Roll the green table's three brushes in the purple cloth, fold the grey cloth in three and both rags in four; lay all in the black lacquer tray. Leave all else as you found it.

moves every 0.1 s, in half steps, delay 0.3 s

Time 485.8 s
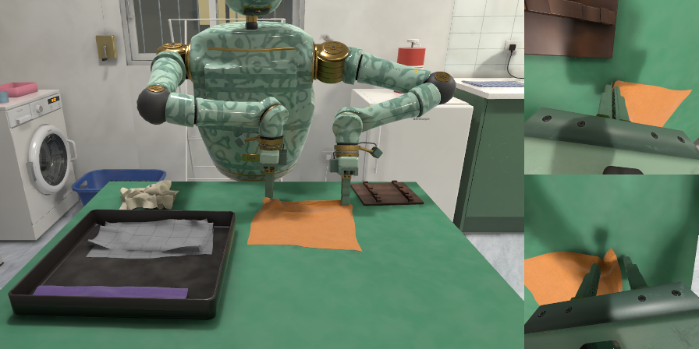C521 R503609506500600499507501600043e431546497 L553615499498596472493472404002e620542535

R500518500
R500514502
R500508502
R498504502
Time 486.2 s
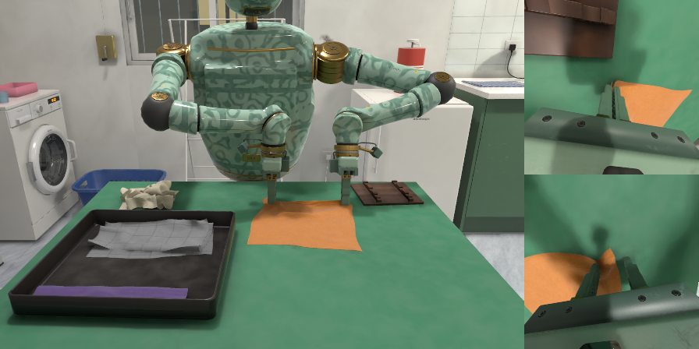C521 R504614506500600500507500600043e432551498 L553615499498596472493472404002e620543535

R495502505
R489502508
R486502511
R484502513
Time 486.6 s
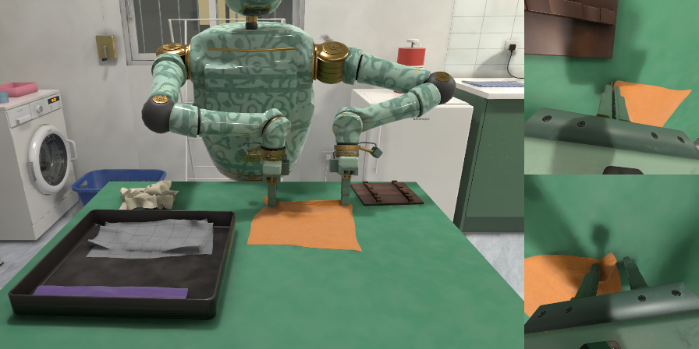C521 R504616506500600500507500600043e432552499 L553615499498596472493472404002e620542535

R482502513
R482502513
R482502513
R486502511
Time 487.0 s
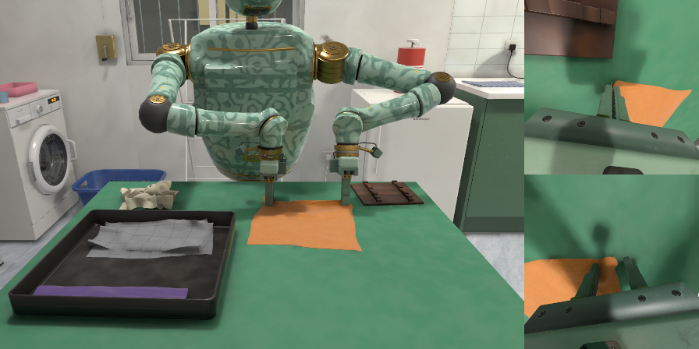C521 R502616508500600499507501600043e430552498 L553615499498596472493472404002e620543535

R489502508
hold
hold
R496502503
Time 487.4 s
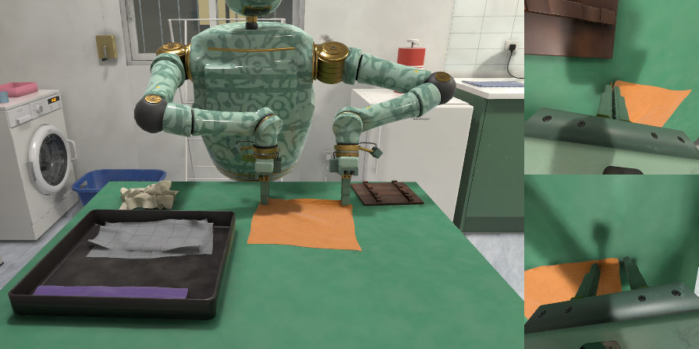C521 R499616510500600499507501600043e428552498 L553615499498596472493472404002e620543535

hold
R496502503502500502495
R498502500
R500504498500500500495
R501504496500500500500
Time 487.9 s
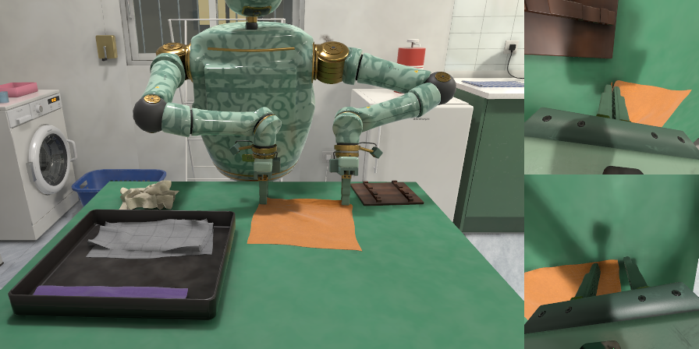C521 R498616510500600499507501600041e427552498 L553615499498596472493472404002e620543535

R501504496502500500496
R501504494
R501504496500500500496
R501504494
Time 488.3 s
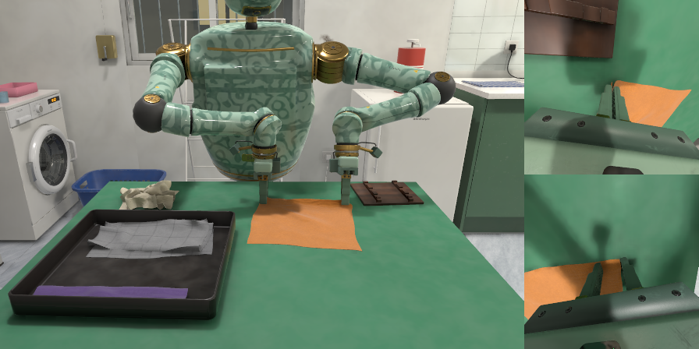C521 R498616510500600499507501600030e427552498 L553615499498596472493472404002e620543535

R499504494502500500495
R499504492
R499504494500500500496
R499504494
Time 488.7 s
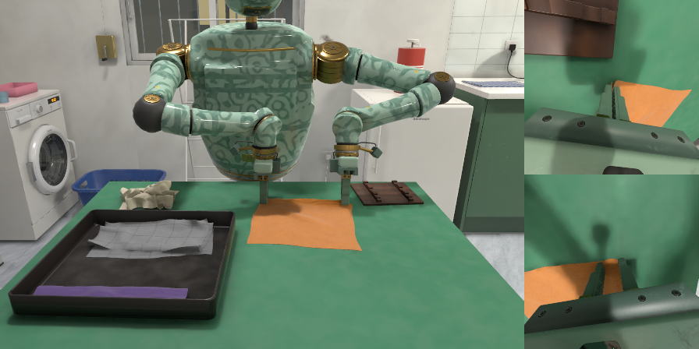C521 R498616509500600499507501600022e427552498 L553615499498596472493472404002e620543535

R499504496500500500496
R499504494
hold
hold
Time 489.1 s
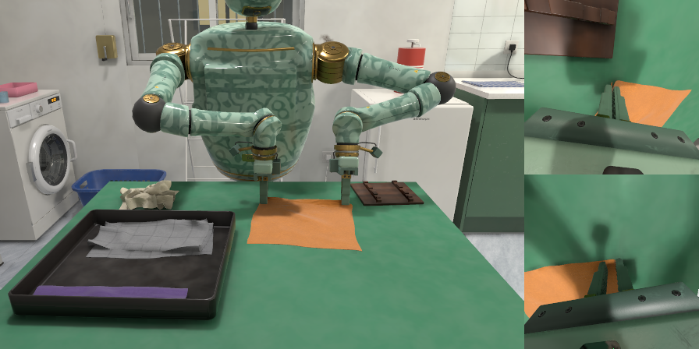C521 R498616507500600499507500600014e427552498 L553615499498596472493472404002e620543535

hold
R499504496500500502496
R499504494500500502493
R499504494
R497504492
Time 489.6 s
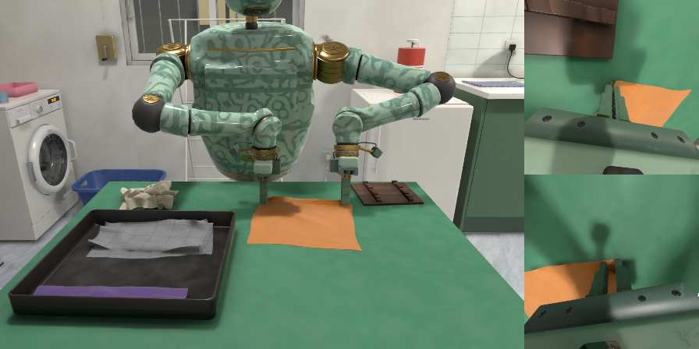C521 R498616507500600500507500600014e427552498 L553615499498596472493472404002e620543535

R497504492500500500495
R499504494
hold
hold
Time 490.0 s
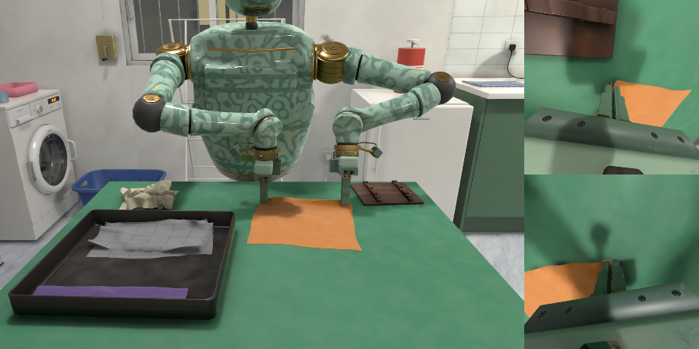C521 R498616507500600500507500600004e427551498 L553615499498596472493472404002e620543535

hold
R499496494498502500500 L499496496504502499500
R499490492496504501500 L499492494510504498500
R499482494496506501500 L499488494514504498500
R499478496496506501500 L501484494514504498500
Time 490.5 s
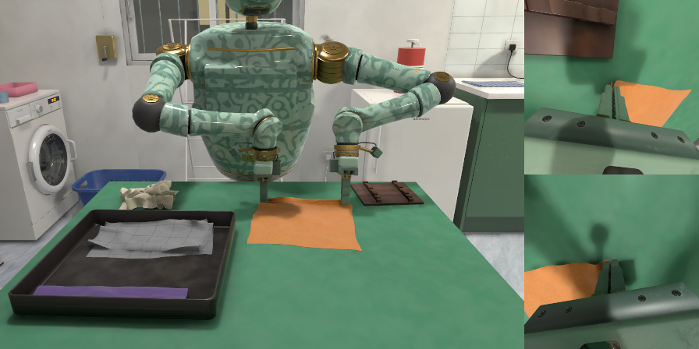C521 R498616506500600500507500600002e427552498 L553615499498596473493473404002e620543535

R499476494496504501500 L501484492512504500500
R499474492496504501500 L498482488512504500500
R498474488 L498480486510502498500
R497476484498500500500 L497478484508502499500
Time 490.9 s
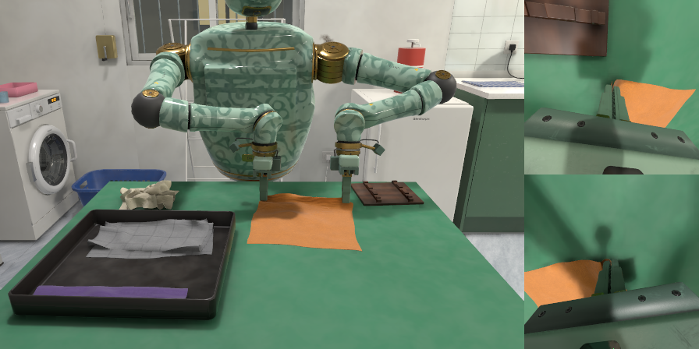C521 R498612504499600497511503599002e427548497 L553612497498598482489482402002e619541533

R499476480496500501500 L497476480506500499500
R498476476 L498474476506500499500
R495476472496500501500e491490497 L497474474506500499500
R495476472 L497474472506500499500
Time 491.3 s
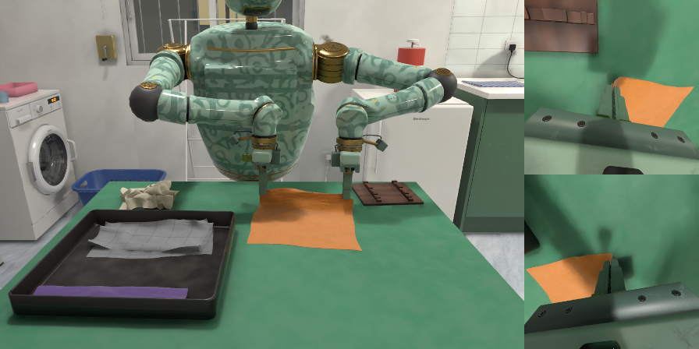C521 R497607501499600495512505599002e427544496 L553608494499599489487489401002e618540530

R497476472500500500500 L497476470506500499500
R496476468502500500500 L496476468506500499500
R498478464504500499500 L496478464504500499500
R497480462506500499500 L495480462504500499500
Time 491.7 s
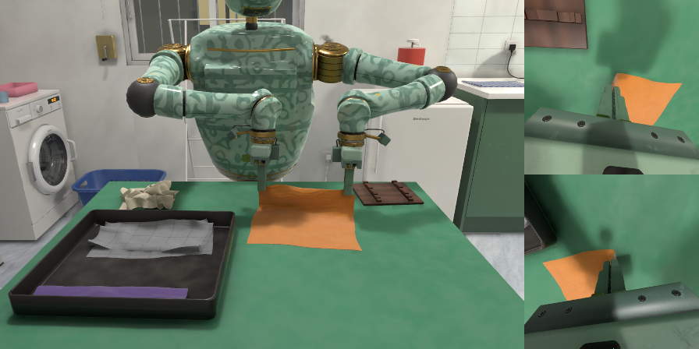C521 R497602495499600493512507599002e425541496 L552602488499600494487494401002e616538525

R495484462508500499500 L495484462506500499500
R495490460508502499500 L497488460506500499500
R497498458506502499500 L497496460506500499500
R497504458506500499500 L497504458508500499500
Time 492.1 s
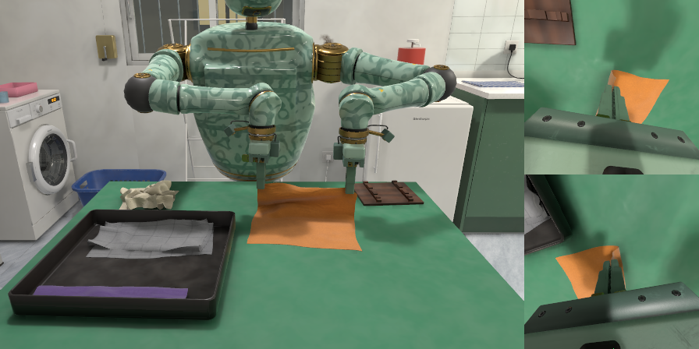C521 R496597487499600497512503599002e424538495 L551598480500600498487498401002e613537520

R495510458508500499500 L497510458508500499500
R495514458508500499500 L497514458506500499500
R495514462506500499500 L497516460506500499500
R496516466504500499500 L498516464506500499500
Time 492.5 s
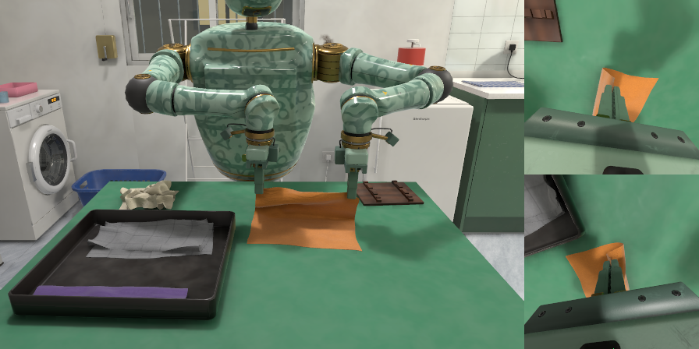C521 R495597478500600504513496599002e425539495 L551598470501600504487504401002e607537513

R496518468504500497500 L499516470504500499500
R497518470504500497500 L497518472502500500500
R497522474502500500500 L497522474502500500500
R498526476502500500500 L498526476502500500500
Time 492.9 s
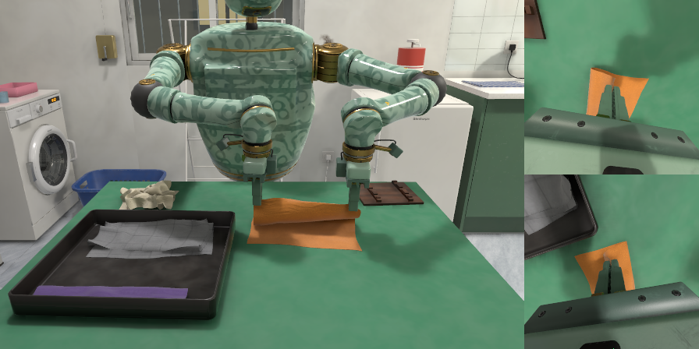C521 R494601469501600509512491599002e428542496 L550601462501600509487509401002e601539507

R498526476502500500500 L498526476502500500500
R496526478502500500500 L498526478502500500500
R497524480 L499524480
R499522484500500500500 L499522482500500500500
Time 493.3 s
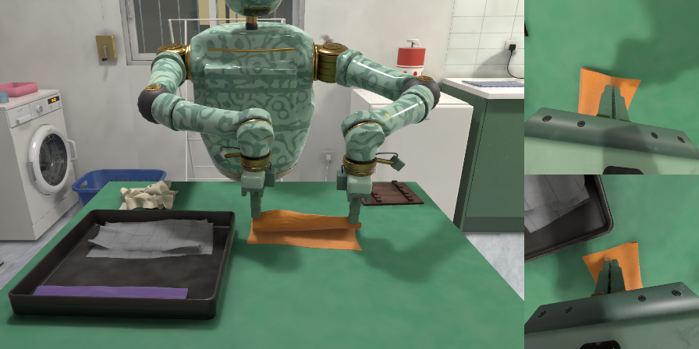C521 R493606463502599512512488599002e431545496 L549607456501599512487512402002e596542504

R498518486502500500500 L500518486502500500500
R498512490 L498512490
R499506496 L499506496
hold
